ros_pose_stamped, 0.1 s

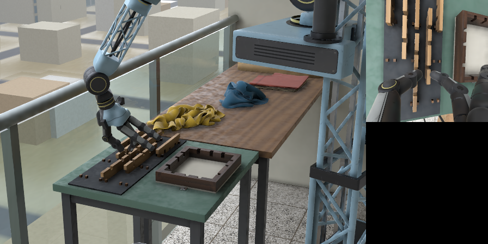R 734 67 91, -12 -34 -93, -95 -24 21, 17, tips 0 -23 176, 30 124 158, 0 17 178, -30 124 158. Camera -656 1460 856, 59 -74 -32, -78 -63 0
pose: {position: {x: 0.7335, y: 0.0675, z: 0.0913}, orientation: {x: 0.786, y: -0.591, z: 0.056, w: 0.174}}
gripper: {position: 0.0174}
thumb: {thumb_x: 0.0000, thumb_y: -0.0233, thumb_z: 0.1756}
index: {index_x: 0.0303, index_y: 0.1239, index_z: 0.1578}
middle: {middle_x: 0.0000, middle_y: 0.0174, middle_z: 0.1779}
ring: {ring_x: -0.0303, ring_y: 0.1238, ring_z: 0.1578}

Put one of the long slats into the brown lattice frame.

pose: {position: {x: 0.7490, y: 0.0855, z: 0.0760}, orientation: {x: 0.794, y: -0.585, z: 0.043, w: 0.161}}
gripper: {position: 0.0149}
thumb: {thumb_x: 0.0000, thumb_y: -0.0216, thumb_z: 0.1749}
index: {index_x: 0.0303, index_y: 0.1249, index_z: 0.1568}
middle: {middle_x: 0.0000, middle_y: 0.0194, middle_z: 0.1779}
ring: {ring_x: -0.0303, ring_y: 0.1248, ring_z: 0.1568}
